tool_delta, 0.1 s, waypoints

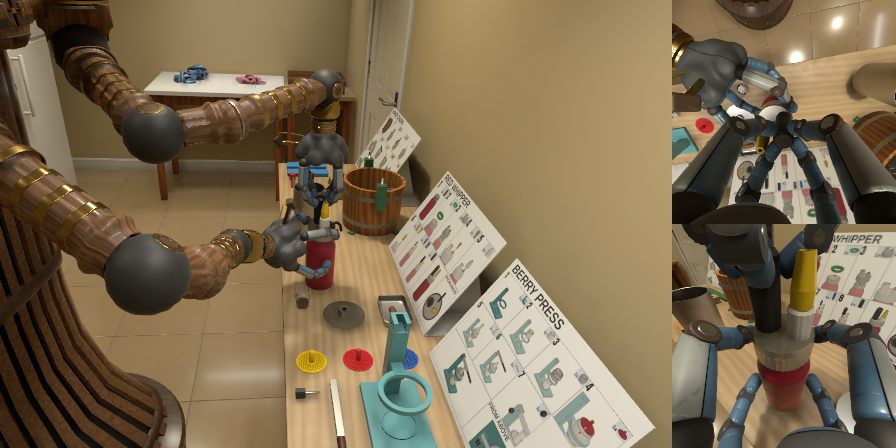R -7 655 1098, 66 33 67, 33 67 -66, 96, tips 0 -59 178, 57 1 177, 4 57 177, -56 -6 178. L -9 532 1124, 0 100 0, -67 0 74, 23, tips 0 21 178, 21 -4 178, -5 -22 178, -21 4 177. Base. Camera 783, 3 47 88, 100 -6 0

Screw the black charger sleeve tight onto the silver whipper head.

R499500500502499499484t502521494i471481490m478472490r527523490 L500500499500500502485t499481489i471516481m516530481r528484481 B500500500
